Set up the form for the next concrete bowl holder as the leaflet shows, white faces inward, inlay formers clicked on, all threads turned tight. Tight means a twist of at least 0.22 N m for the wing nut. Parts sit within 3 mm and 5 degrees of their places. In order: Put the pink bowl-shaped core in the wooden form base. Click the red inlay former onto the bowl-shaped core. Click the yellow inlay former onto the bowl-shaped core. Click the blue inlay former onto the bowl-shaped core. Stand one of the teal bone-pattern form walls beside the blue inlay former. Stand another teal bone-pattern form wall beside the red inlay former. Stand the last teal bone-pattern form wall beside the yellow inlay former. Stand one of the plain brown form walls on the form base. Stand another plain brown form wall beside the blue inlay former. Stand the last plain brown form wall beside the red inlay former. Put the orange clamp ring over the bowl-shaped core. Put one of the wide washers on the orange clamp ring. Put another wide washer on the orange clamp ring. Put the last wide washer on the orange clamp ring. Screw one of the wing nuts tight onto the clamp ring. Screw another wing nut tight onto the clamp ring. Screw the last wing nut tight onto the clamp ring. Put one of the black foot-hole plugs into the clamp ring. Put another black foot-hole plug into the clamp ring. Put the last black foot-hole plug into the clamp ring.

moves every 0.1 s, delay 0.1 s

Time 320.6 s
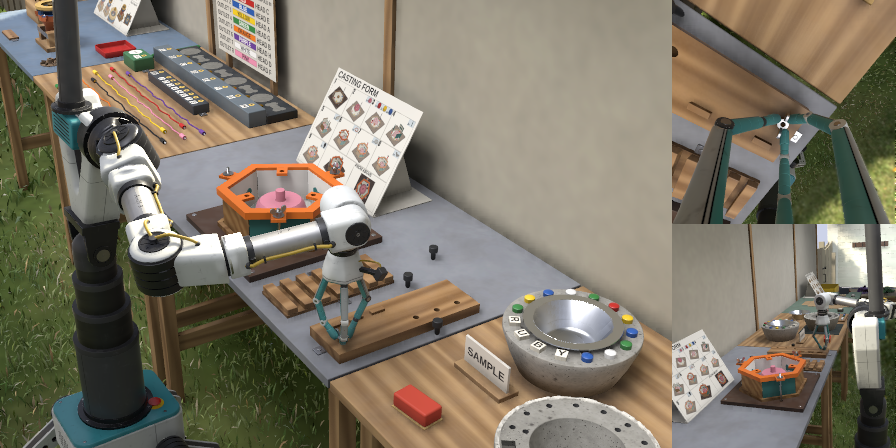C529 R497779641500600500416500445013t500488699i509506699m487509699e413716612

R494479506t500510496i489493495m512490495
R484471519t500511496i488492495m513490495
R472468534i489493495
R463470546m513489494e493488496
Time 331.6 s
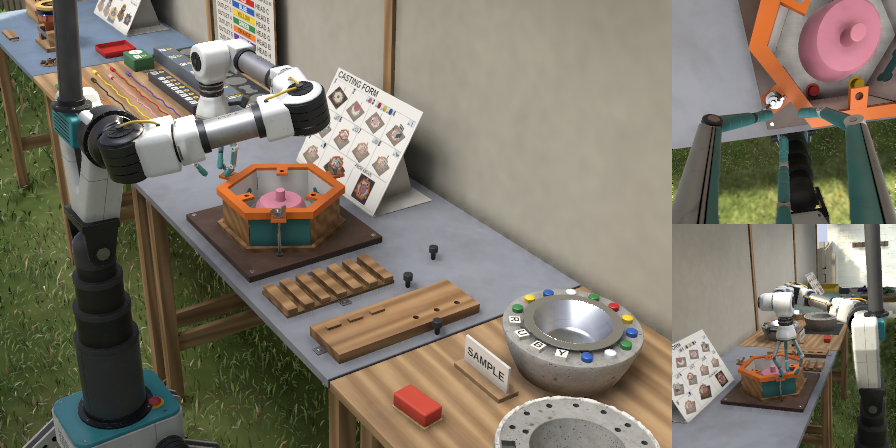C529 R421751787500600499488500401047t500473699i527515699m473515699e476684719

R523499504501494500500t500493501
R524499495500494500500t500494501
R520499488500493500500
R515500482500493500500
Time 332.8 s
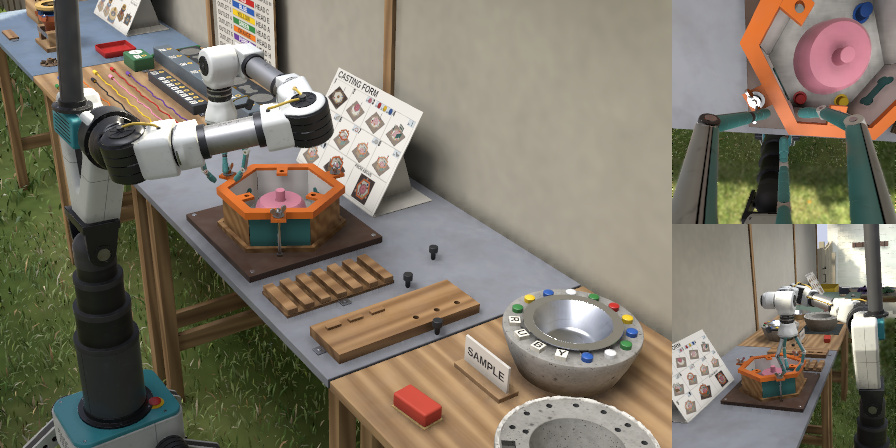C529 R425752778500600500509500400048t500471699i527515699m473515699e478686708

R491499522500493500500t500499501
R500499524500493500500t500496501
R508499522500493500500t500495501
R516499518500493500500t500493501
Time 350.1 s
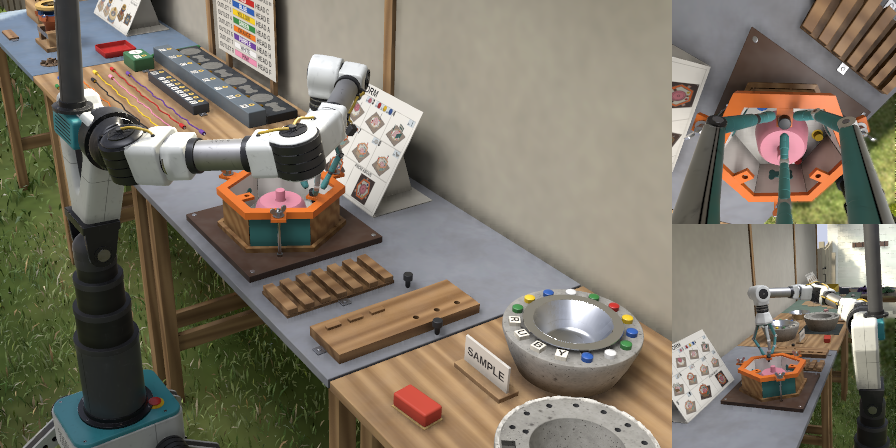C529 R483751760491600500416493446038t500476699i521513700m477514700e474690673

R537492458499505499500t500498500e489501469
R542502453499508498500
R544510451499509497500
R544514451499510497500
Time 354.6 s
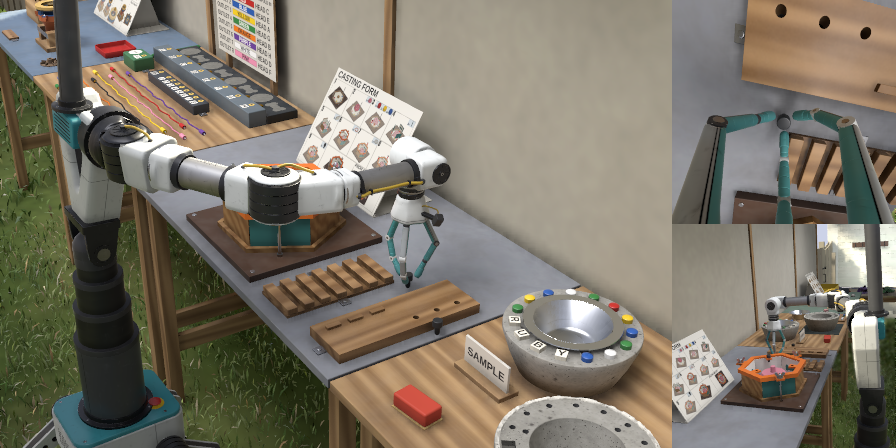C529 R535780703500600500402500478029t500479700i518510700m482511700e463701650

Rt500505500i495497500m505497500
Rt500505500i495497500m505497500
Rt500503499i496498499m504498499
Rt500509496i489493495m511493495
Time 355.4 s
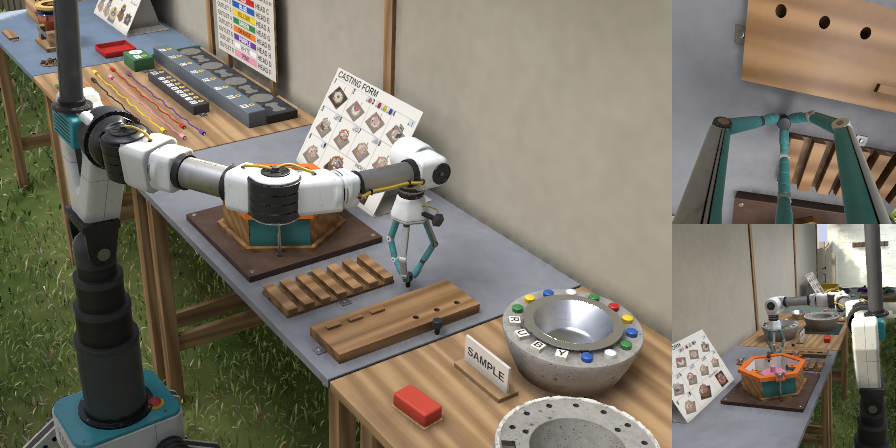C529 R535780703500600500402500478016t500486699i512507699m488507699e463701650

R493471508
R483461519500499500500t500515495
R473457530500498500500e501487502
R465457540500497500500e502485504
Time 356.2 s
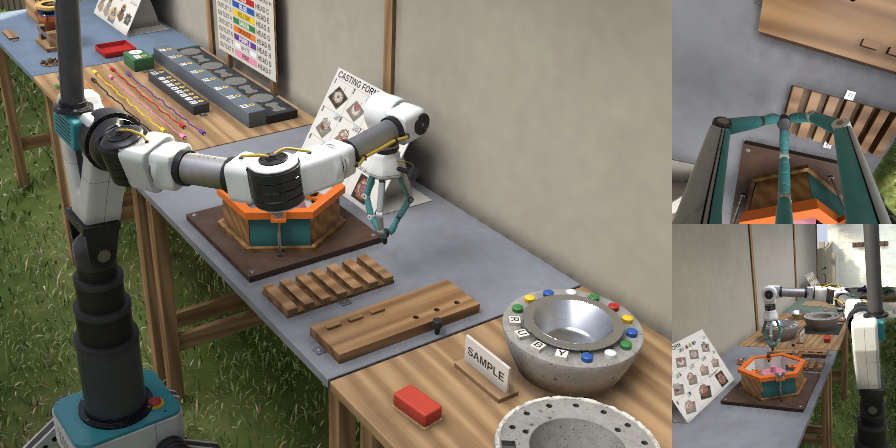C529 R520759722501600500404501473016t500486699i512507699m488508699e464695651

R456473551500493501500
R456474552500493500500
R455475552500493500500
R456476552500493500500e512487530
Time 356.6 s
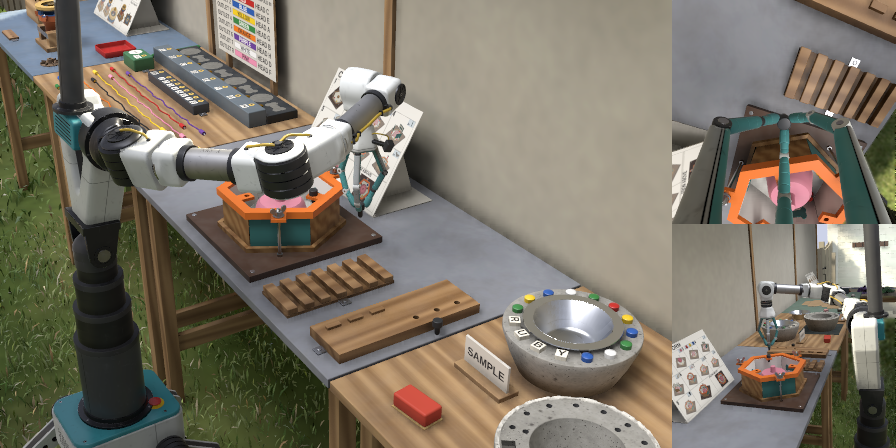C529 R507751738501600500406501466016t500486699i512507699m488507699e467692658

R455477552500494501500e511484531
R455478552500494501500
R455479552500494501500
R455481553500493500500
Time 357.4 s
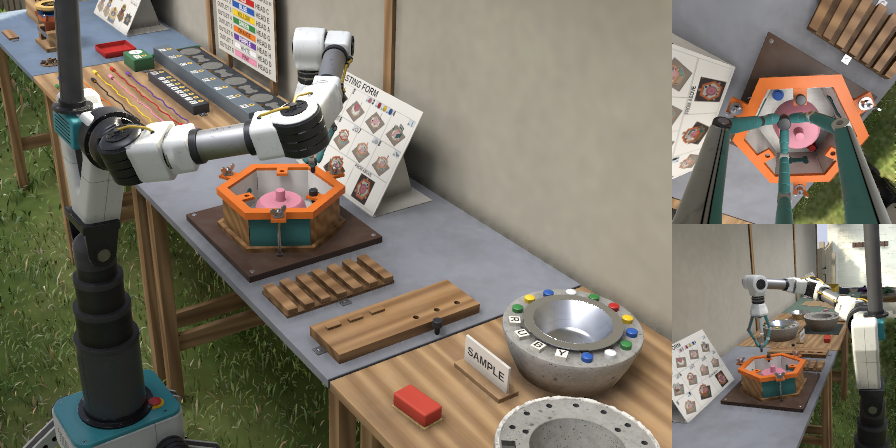C529 R478738773501600500412500452016t500486699i512507699m488508699e475682684

R455501553500495500500e502490549
R457511550500496500500m520487491
R464521541500497500500
R475527528
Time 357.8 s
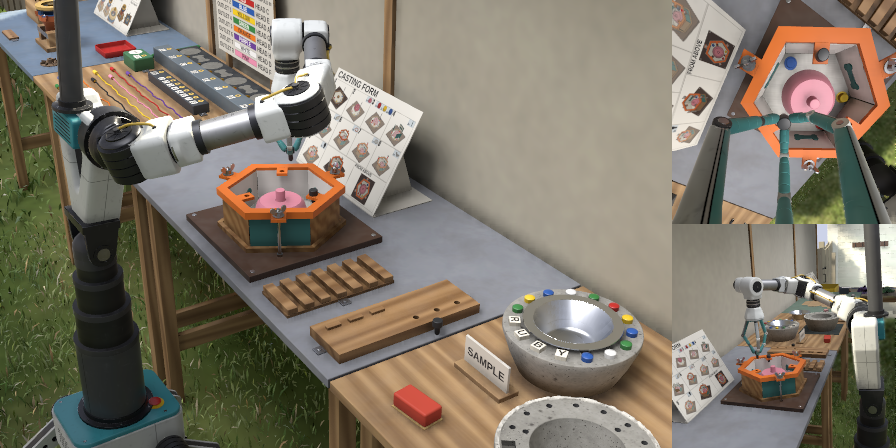C529 R464739790500600499415500447016t500486699i512507699m488507699e476678702

R486524515
R494515505
hold
R499501500501500500500
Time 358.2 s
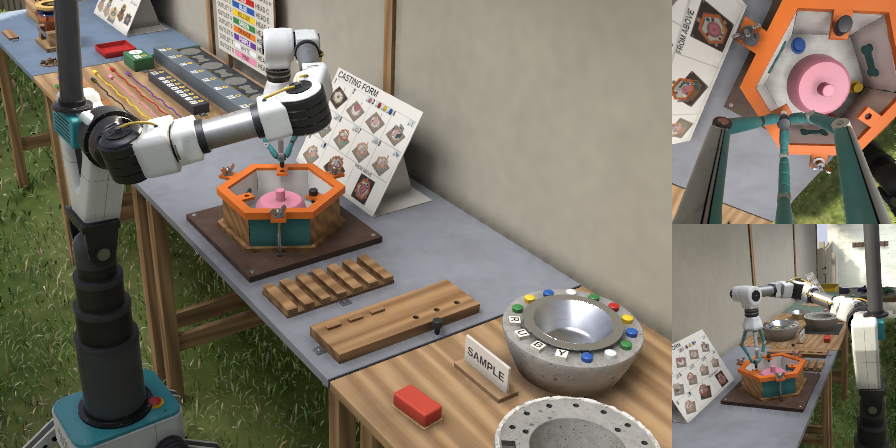C529 R460747796500600499416500446016t500486699i512507699m488507699e477681709

hold
hold
R498499500
hold
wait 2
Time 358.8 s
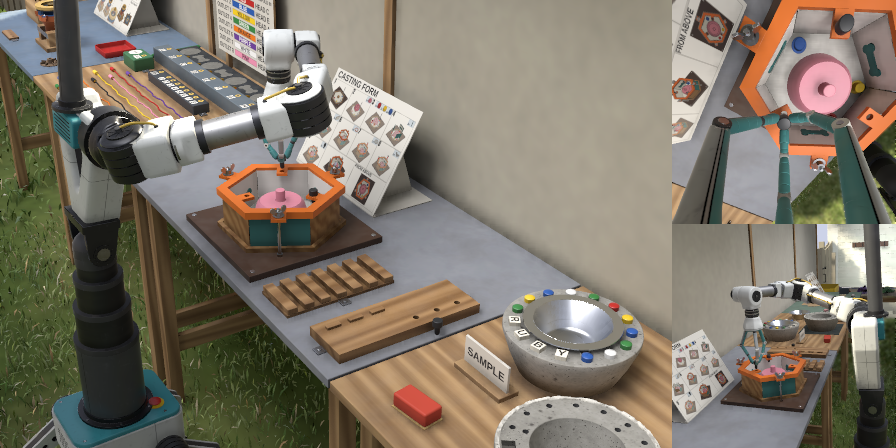C529 R460747796500600500416500446016t500486699i512507699m488507699e477681709

hold
hold
R499500500
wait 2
R498500500
R498501500
R498503500
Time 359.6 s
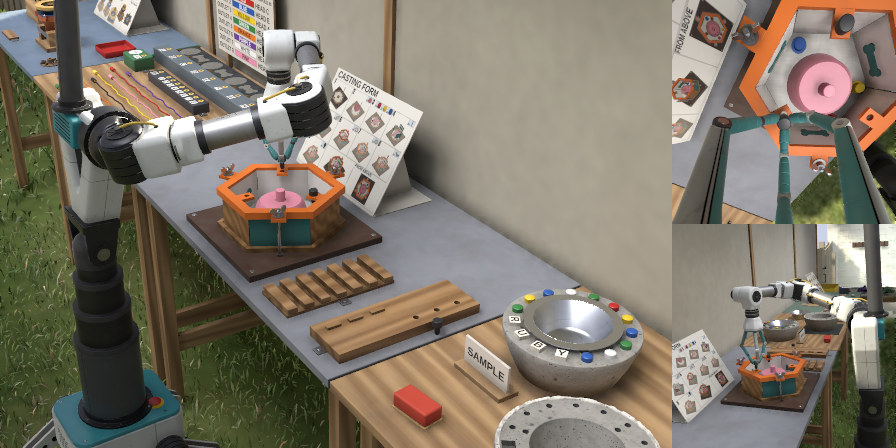C529 R460747795500600500416500446016t500486699i512507699m488507699e477681709

R498505500
R498506500
R498506500
R498506500
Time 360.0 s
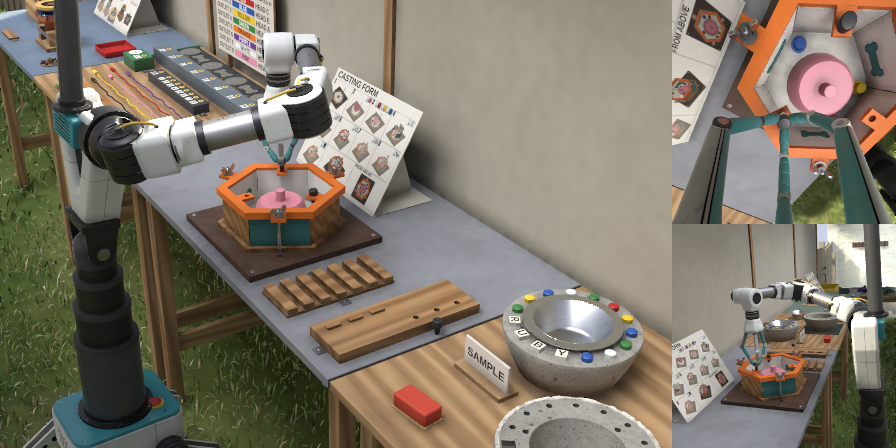C529 R460749795500600500416500446016t500486699i512507699m488507699e477682709

R498506501
R498506501
R499507501t500514496i480487491m520486491
R499507500
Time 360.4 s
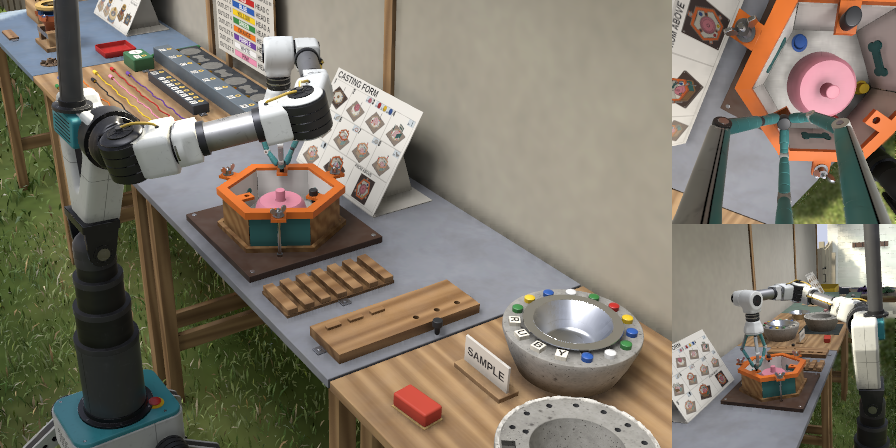C529 R460752795500600500416500446016t500486699i512507699m488507699e477683709

R499507500
R498506500
hold
hold
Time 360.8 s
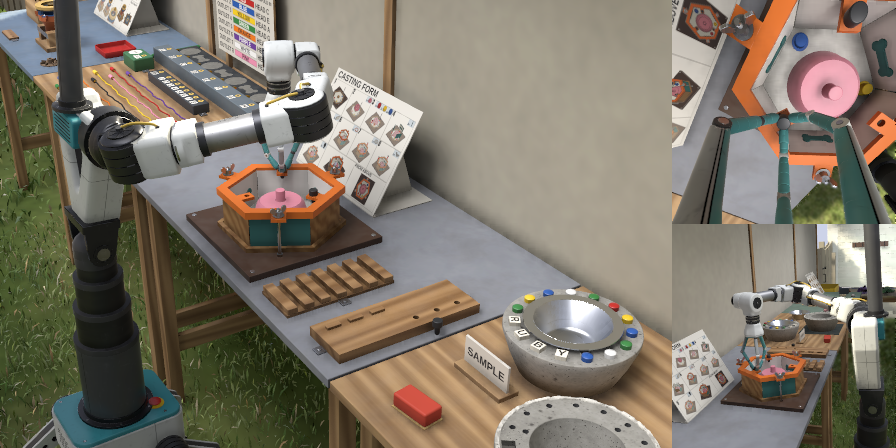C529 R460754795500600500416500446016t500485699i512507699m488506699e477684709

hold
R499499500
Ri481489491m519488491
Rt500507498i491495497m509494497
R499498501t500499500i500500501m500500501
Ri501500500m499500500
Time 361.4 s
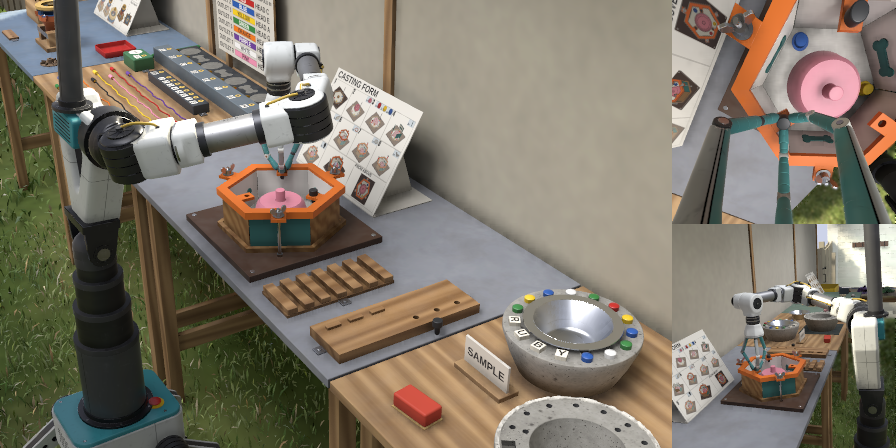C529 R460754795500600500416500446016t500485699i512507699m488507699e478685708

Rt500498500i501501500m499501500
Rt500498500i502501499m499501499
Rt500497500i503501500m498501500
R498492499t500492500i508504500m492505500
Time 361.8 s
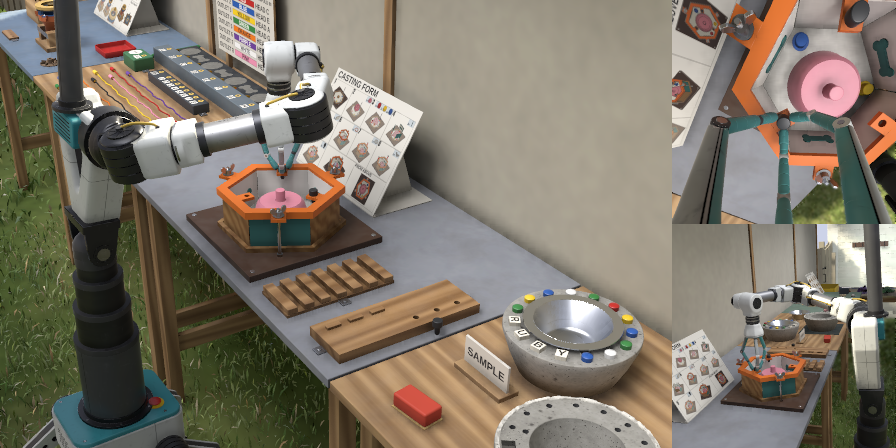C529 R460754796500600500416500446021t500482699i515508699m486508700e477684709

R499482499t500492500i508505500m491505500
R505473489m493504500
R515469474500499500500
R525473458500498500500t500499500m499501500
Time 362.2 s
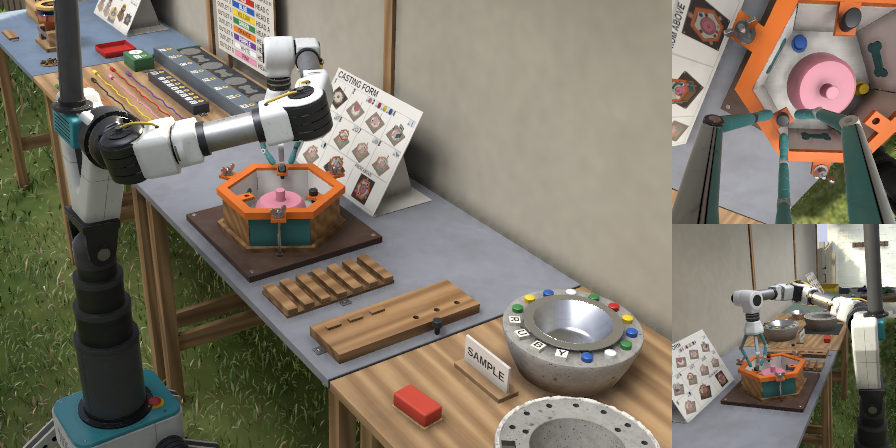C529 R460750795500600500416500446040t500473699i523513699m477513700e477683708

R532482447500497500500
R535491442500496500500e495505439
R536498441500494500500
R536502441499493500500
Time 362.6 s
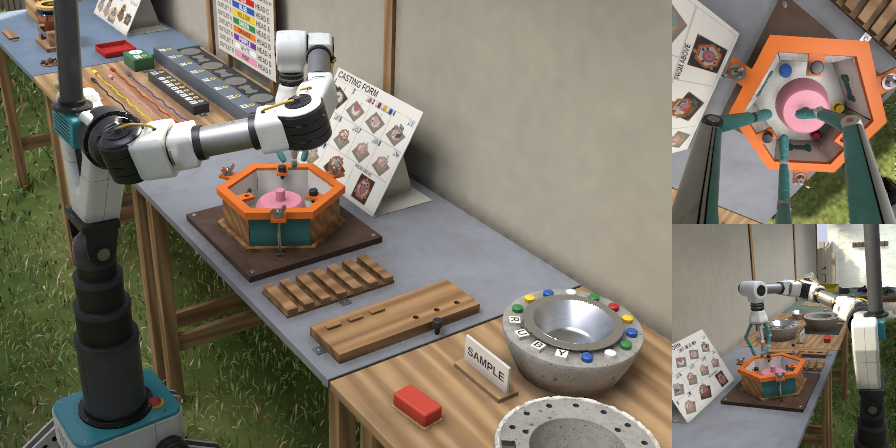C529 R470743779500600501417500444042t500473700i523513699m476514700e476682691

R536505441499493500500
R536507441499492500500
R536508441499492499500
R536510440499492499500
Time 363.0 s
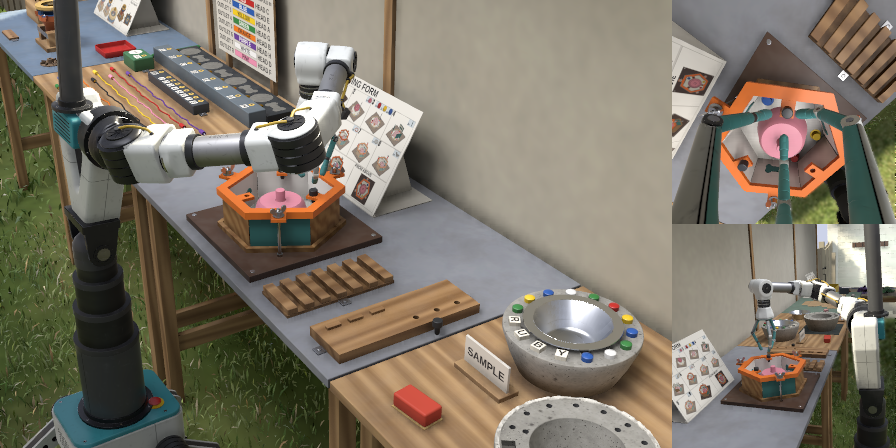C529 R484745757499600501423500436042t500473700i523513699m476514700e472688668

R536511440499492499500
R536512440500492500500
R536511441500492500500e479511459
R536512441500492499500
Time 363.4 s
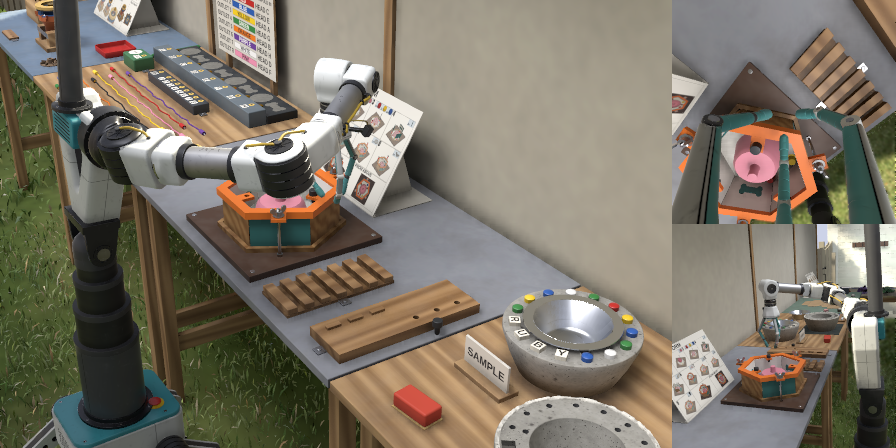C529 R495749740500600500428500430042t500473700i523513699m476514700e467692657

R536512441499493499500
R536513441499493499500
R535514441499492499500
R536514441500492499500
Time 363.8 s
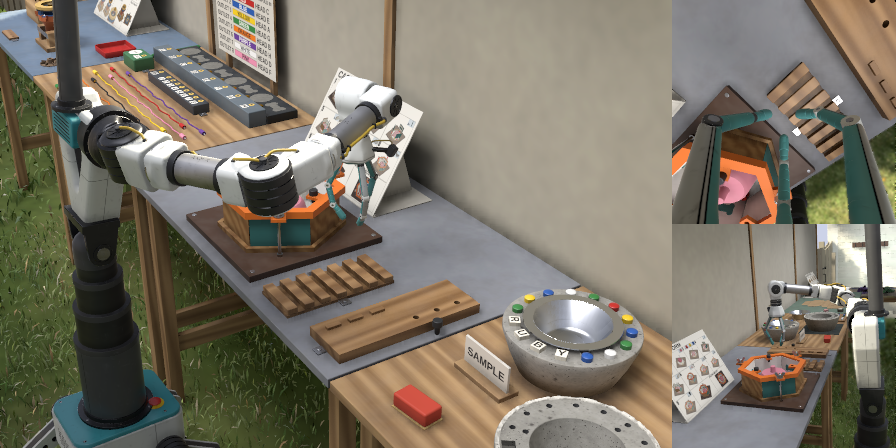C529 R507753720500600500435500424042t500473700i523513699m476514700e460695646

R535513441500492499500
R536513441500492500500
R536514441499492500500
R536514441499492499500
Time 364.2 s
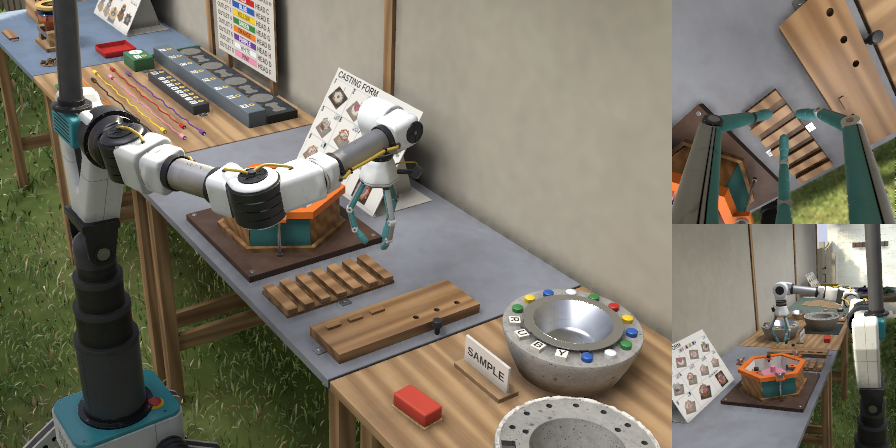C529 R519758701500600501442500419042t500473700i523513699m476514700e455698639

R535514442499493499500
R535514442500493499500
R535515442500494499500
R535516442499495499500
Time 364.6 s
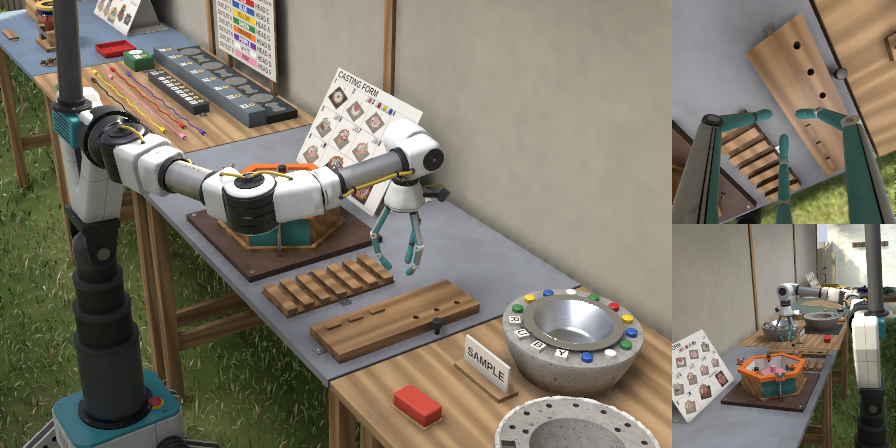C529 R533764679499600501450500414042t500473700i523513699m476514700e454700638

R535517442499496499500e509499510
R530517450
R524515460
R514510474499499498500
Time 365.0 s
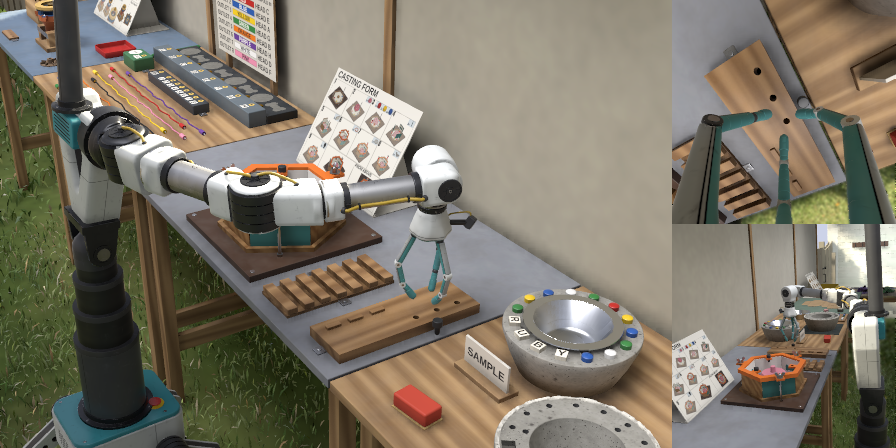C529 R543770663499600501453500412042t500473700i523513699m476514700e456700640

R506505487
hold
hold
hold
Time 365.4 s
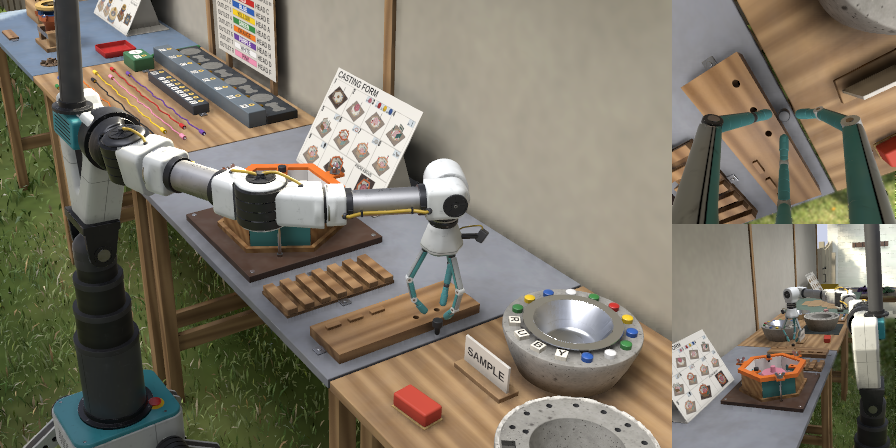C529 R547772656500600500454500411042t500473700i523513699m476514700e457700642

hold
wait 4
R498497501
hold
hold
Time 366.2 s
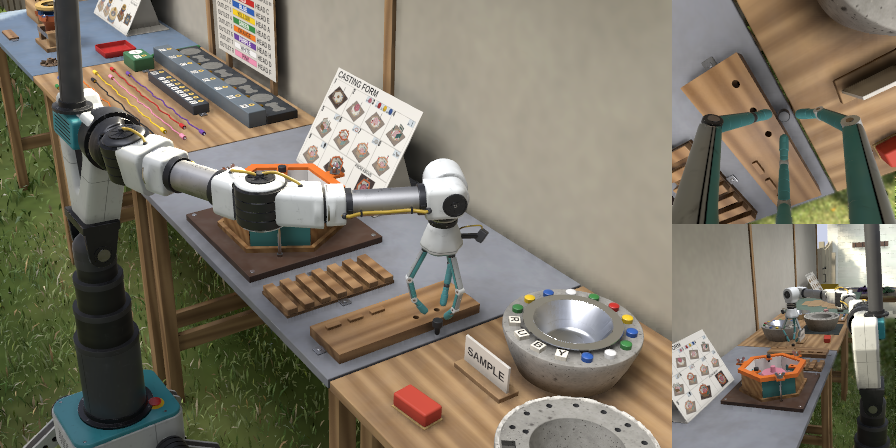C529 R547772656500600500454500411042t500473700i523513699m476514700e457700642

hold
R498500501
R498506500
R498513500
R498519500
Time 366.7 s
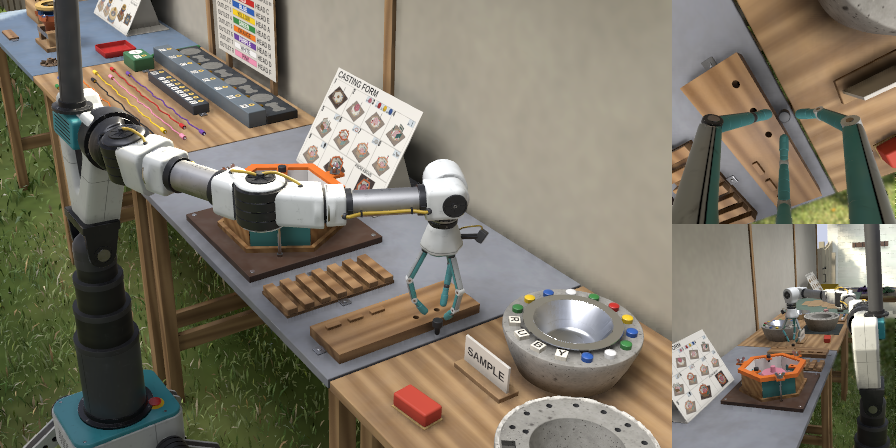C529 R547773656500600500454500411042t500473700i523513699m476514700e457700642

R497521500
R498515501
hold
R498501501
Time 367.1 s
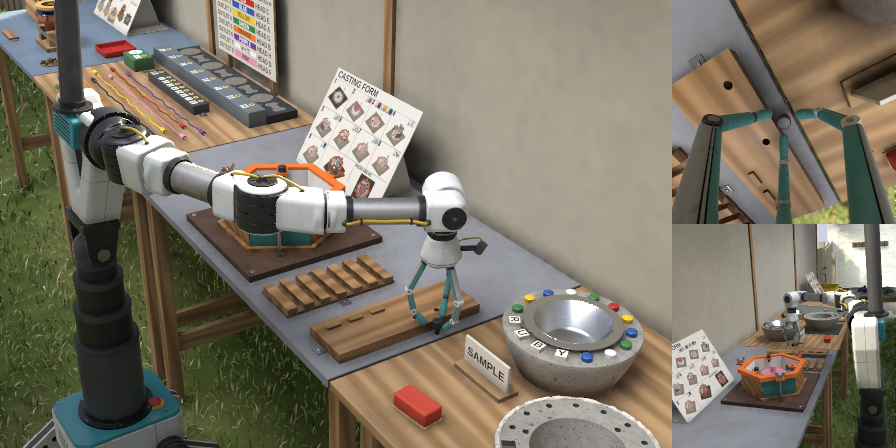C529 R547780656500600500454500411042t500473700i523513699m476514700e457702642

hold
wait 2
Rt500502500i498499500m503498500
Rt500505500i496498500m504497500
Rm504497500
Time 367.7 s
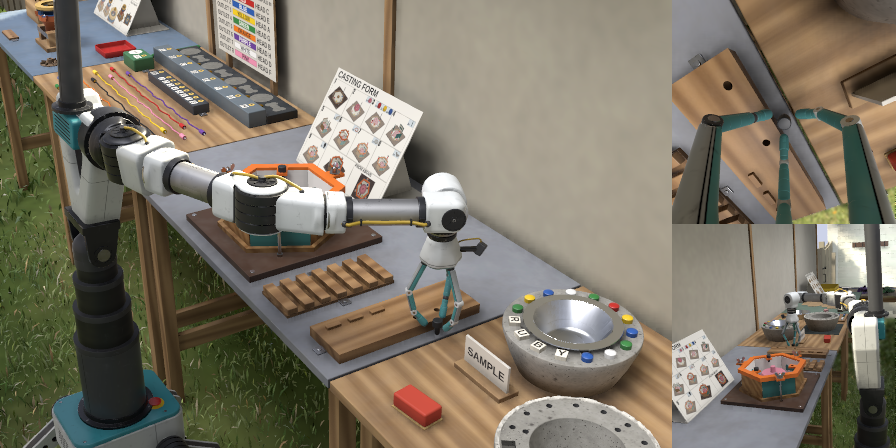C529 R547780656500600500454500411039t500474699i523513699m478513700e457702642

Rt500505500i496498500m505497500
Rt500505500i496498500m505498500
Rt500505500i496498500m505498500
Rt500505500i496498500m505498500
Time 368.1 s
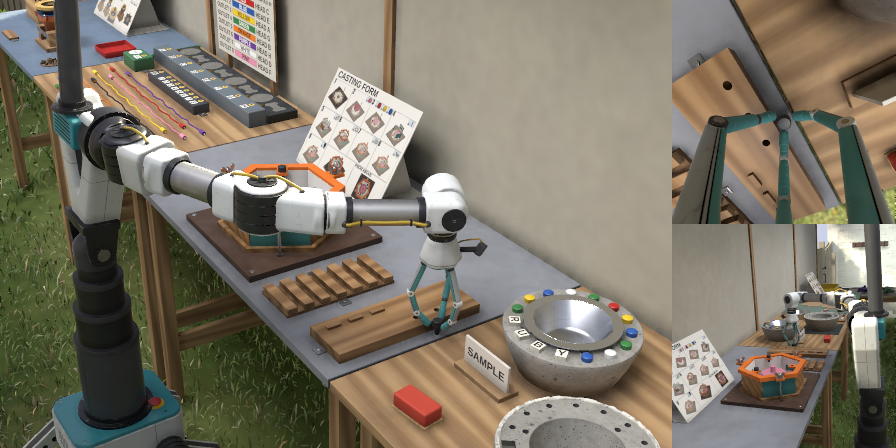C529 R547780656500600500454500411026t500481699i517510699m484509700e457702642

Rt500505500i496498500m504497500
Rt500505500i496498500m504497500
Rt500501500i499499500m501499500
Rt500506498i492495497m509494496
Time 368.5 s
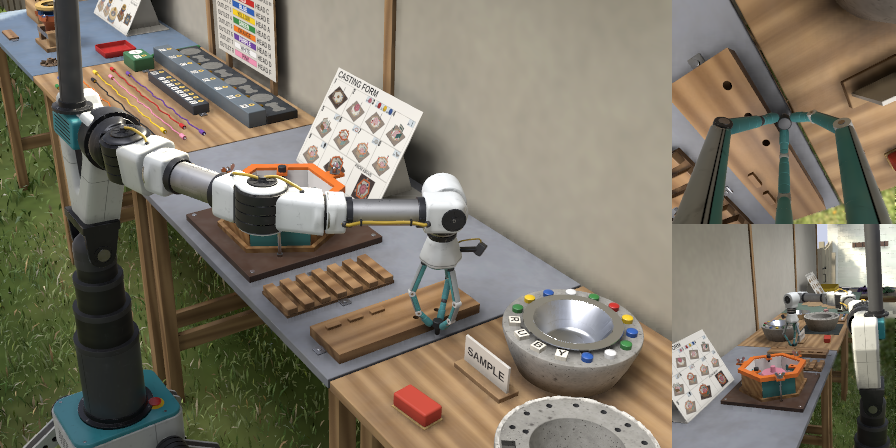C529 R547780656500600500454500411019t500485700i514509700m487508700e457702642

Rt500512495i484490493m517490492
R498497501t500517493i479488491m521488490
R497488502t500516494
R495478506t500515495
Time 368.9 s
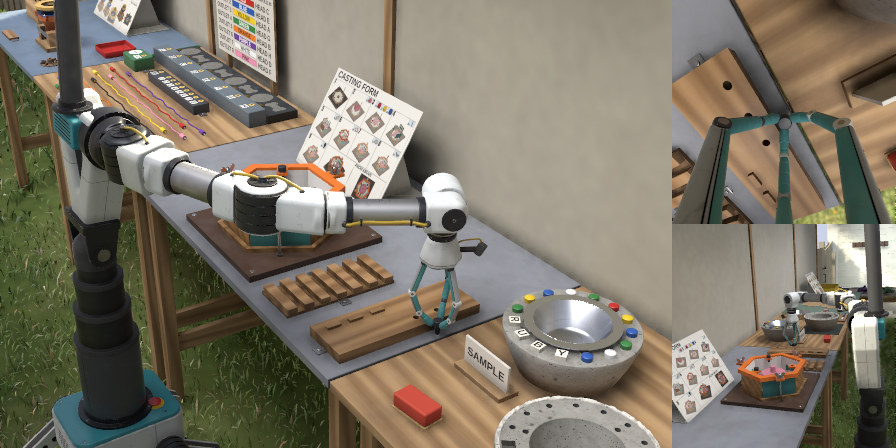C529 R547780656500600500454500411016t500486698i514508699m489507699e457702642

R486469519500501500500t500514495
R476466534
R468467547500503500500
R463470553500504501500
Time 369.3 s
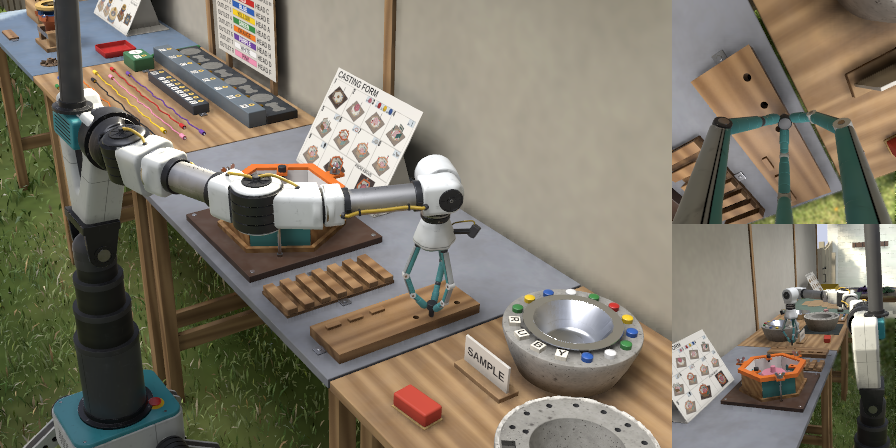C529 R543771663501600500453500412016t500486698i514508699m489507699e455701640

R460473555500506501500
R458475555500507501500
R457477555500508501500
R456477555501508501500
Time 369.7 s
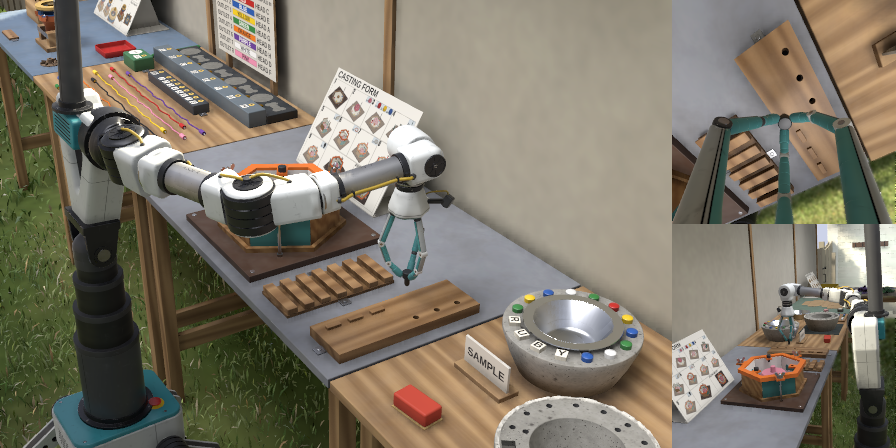C529 R530763681501600499448500415016t500486698i513508699m489507699e453700637

R454478554501508501500
R453479553501508501500
R452479552500508501500
R452480552500508501500
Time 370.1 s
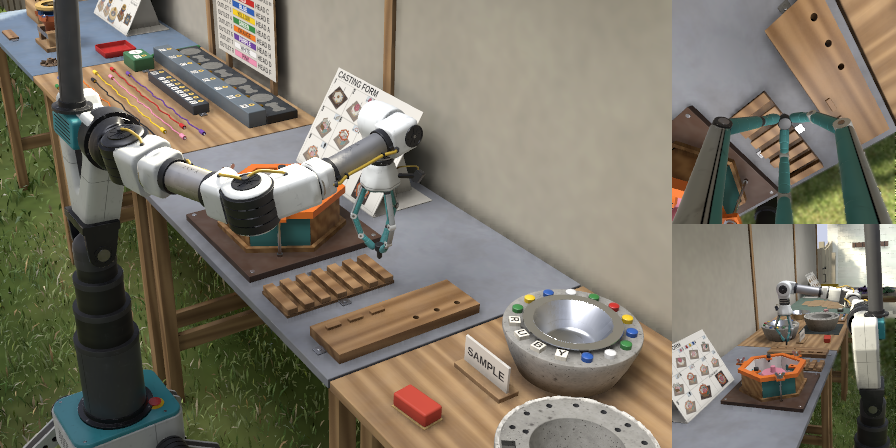C529 R516756699501600500440500420016t500486698i513508699m489507699e453699637

R450480551500509500500
R449481550501509500500
R447481548500509501500
R447482547500508501500
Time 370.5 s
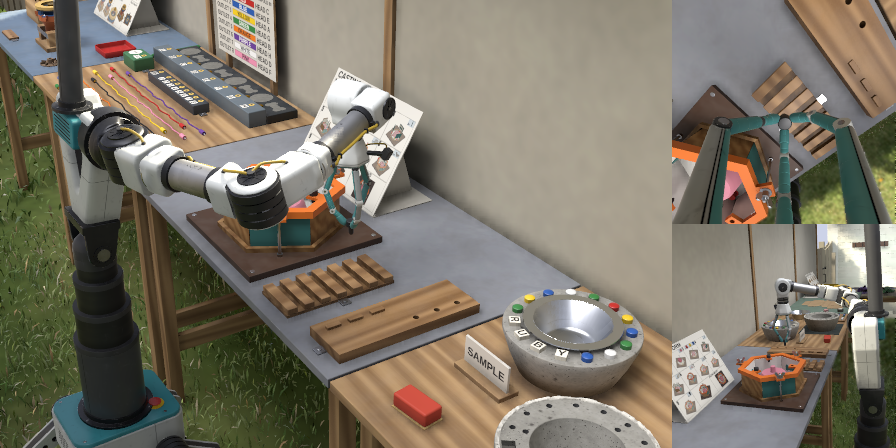C529 R500750715501600500432501426016t500486698i513508699m489507699e456698640

R446483547500508501500
R445483546501508501500
R444484544501509501500i479487491m520489492
R443485543500509501500
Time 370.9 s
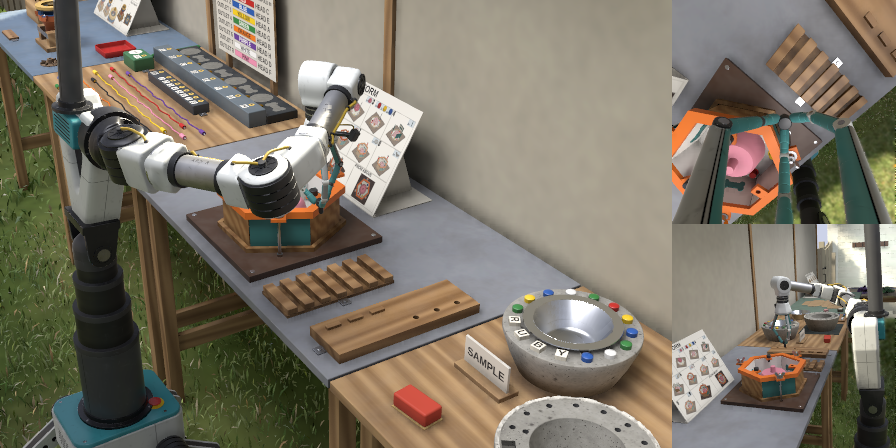C529 R483745731501600500426500433016t500486698i513508699m489507699e461695647

R441487543500508501500
R440489542500508501500e511469531
R439491541500508500500
R439494538500507500500
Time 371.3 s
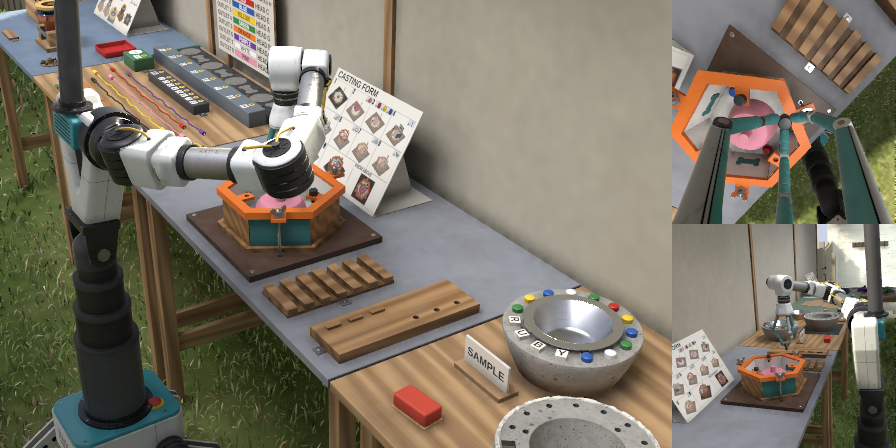C529 R465741745500600500420500440016t500486698i514508699m489507699e467691658

R439501537500505501500
R442509534501504501500
R454516526
R468520517
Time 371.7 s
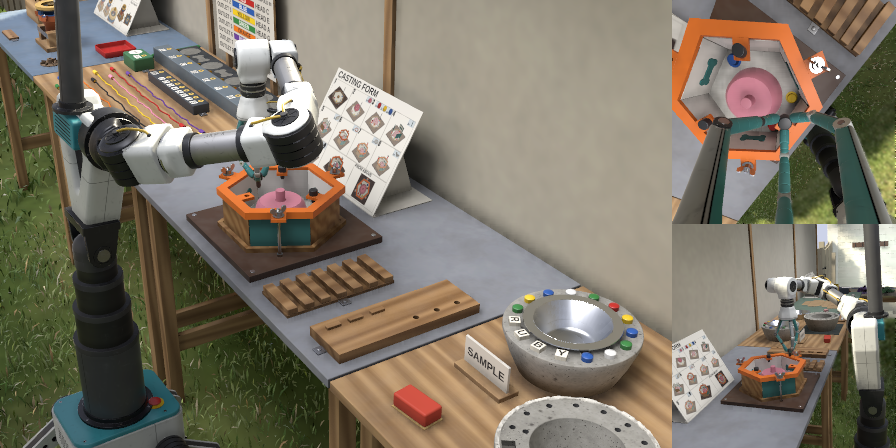C529 R444743758501600500416500445016t500486698i514508699m489507699e473681676

R483516508
hold
Rm521490492
hold
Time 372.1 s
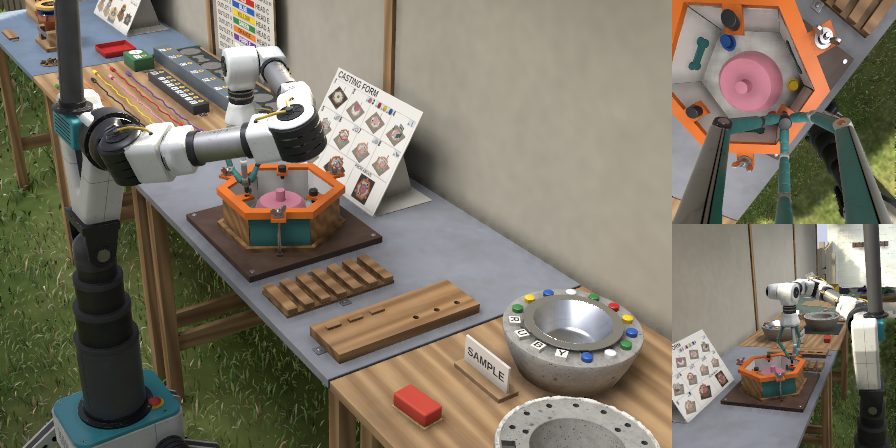C529 R440747760500600500416500446016t500486698i514508699m489507699e474682679

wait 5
R499500500
hold
hold
hold
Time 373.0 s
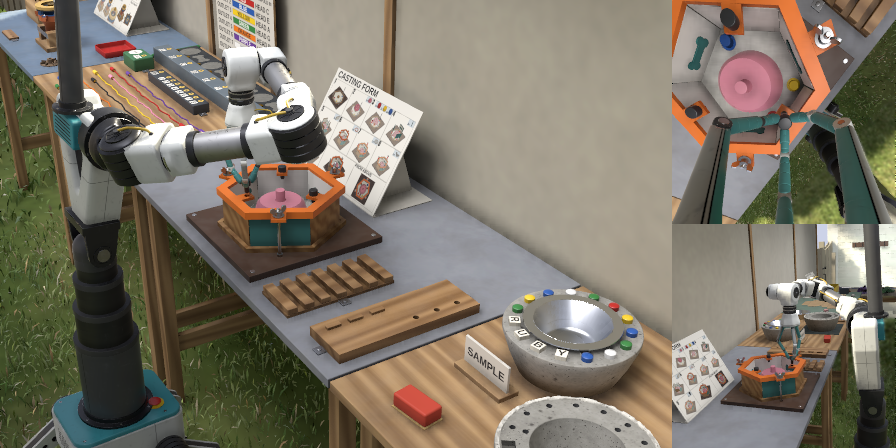C529 R440747760500600500416500446016t500487698i514508699m489508699e474682679

hold
R499501501498500501500
R500503502497500503500t500513496i478488490m520489491
R500505502
R499506502
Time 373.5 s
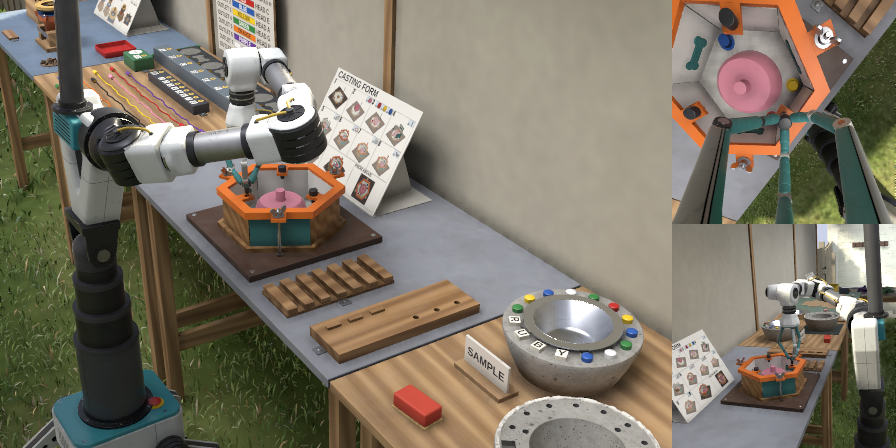C529 R440748760498600499416498446016t500486698i513508699m489507699e474683680

R498506501
R498506501
R499506500
R499506500
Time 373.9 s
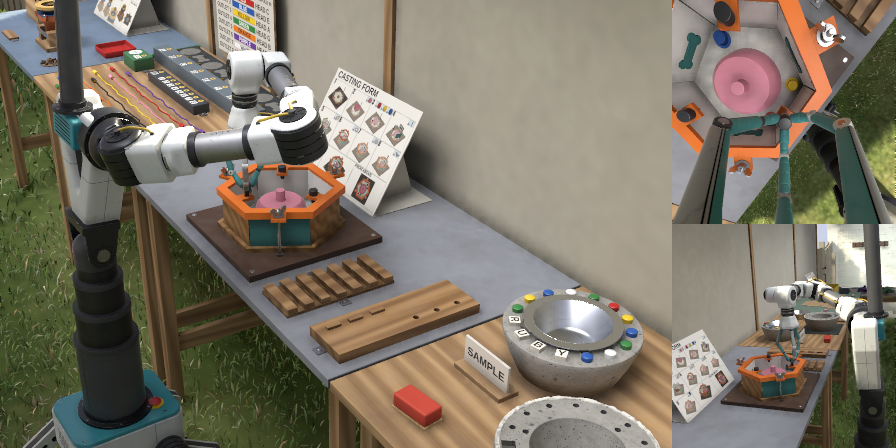C529 R440750760497600498416496446016t500486699i513508699m489507699e475684680

R499507500e499501494
R498507500e499501496
R498507500
R498506500
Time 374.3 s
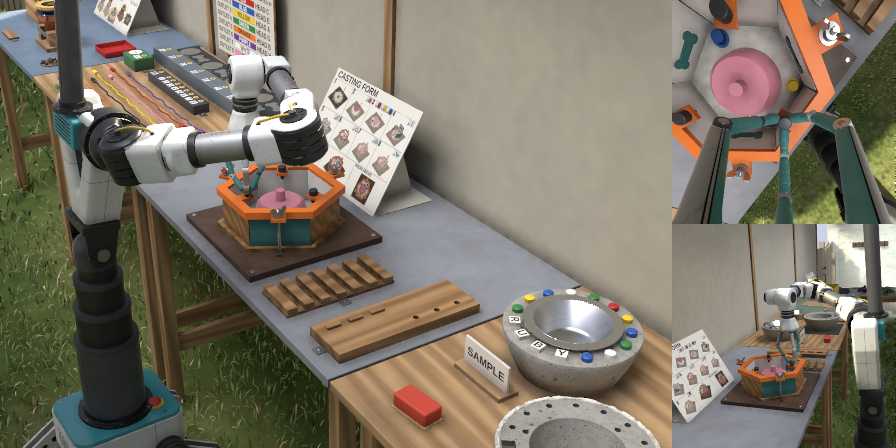C529 R440752760497600498416497446016t500486699i513508699m488507699e475684680

R499506500
hold
hold
Rm522490491
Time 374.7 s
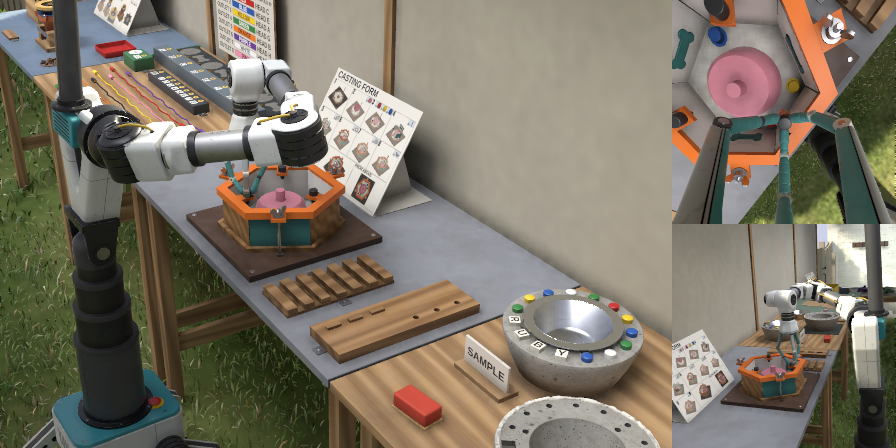C529 R440755760497600498416496446016t500486699i513508699m488507699e475685680

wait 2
Rt500509497i485491494m515493494
R499498500t500503499i496497498m504498498
Rt500499500i501500500m499500500
Rt500499500i501501500m499501500
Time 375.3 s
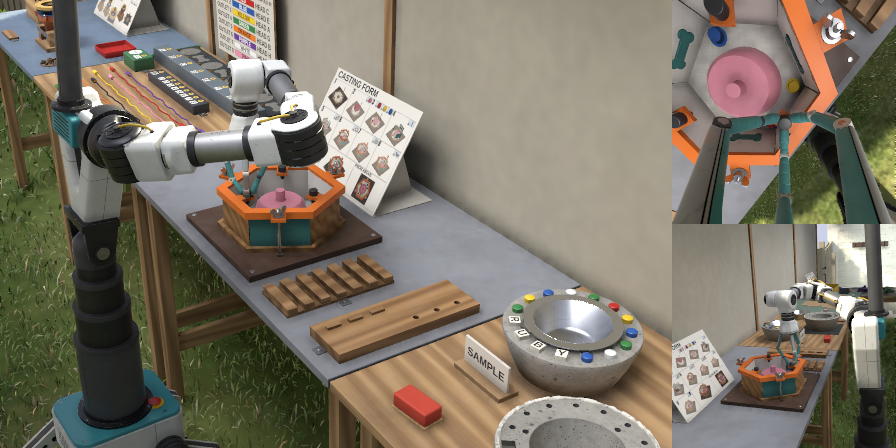C529 R440754760497600498416497446018t500486699i514509699m487508699e475685680

Rt500498500i501501500m499501500
R498497501t500498500i502501500m499501500
R498489501t500494500i505503500m494504500
R499478501t500488500i510505500m489506500
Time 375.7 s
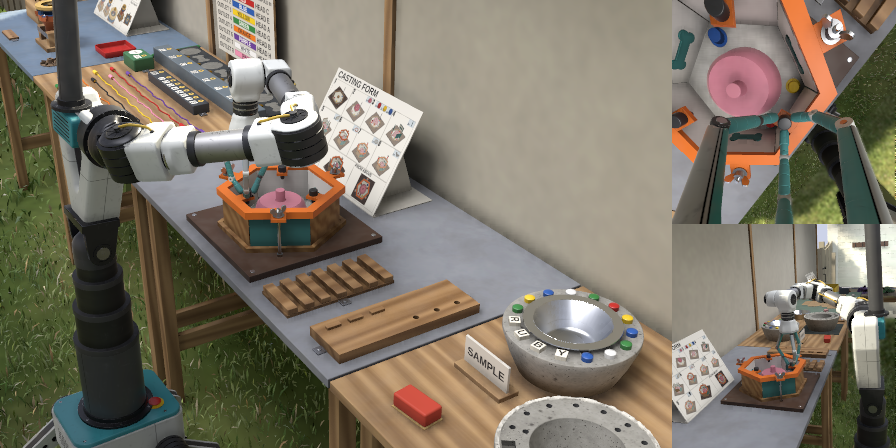C529 R440754760497600498416496446025t500482699i517511699m484510699e475685680

R501462502501500499500t500484500i514507500m486508500
R503449503t500482501i516508501m485508500
R505440505501500498500m489506500
R507439506501500498500t500493500e493475500
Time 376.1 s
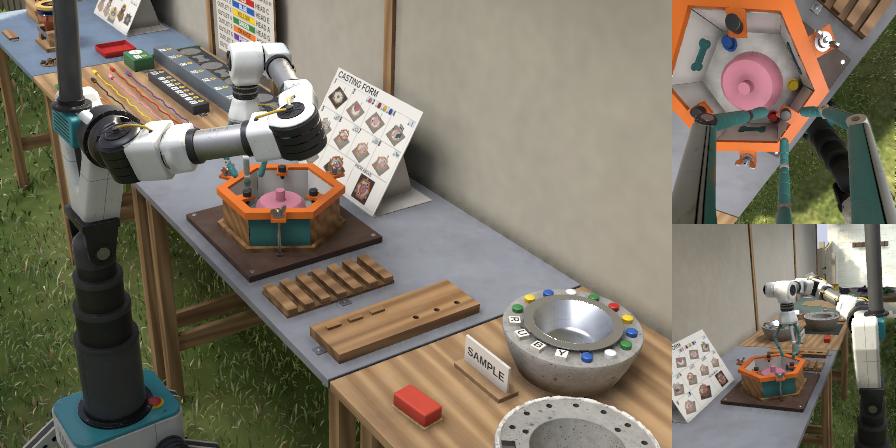C529 R442739761498600499416498446065t500461700i534520700m467519699e473679680

R508451506501500498500i502501500
R507466505
R504481503
hold
